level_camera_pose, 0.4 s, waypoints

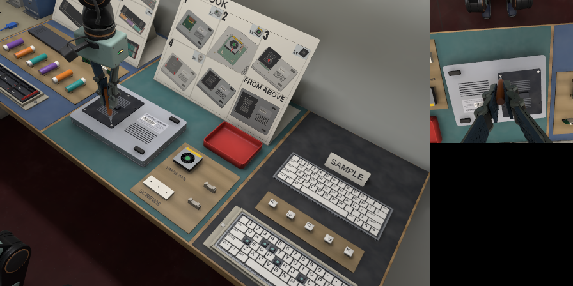R -202 621 707, -1 100 0, -90 -1 43, 11. Base. Camera 739, 7 73 68, 100 -9 0
R449655427499600500410499543011 B500500500

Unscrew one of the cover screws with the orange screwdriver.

R449656426499600499409499542006
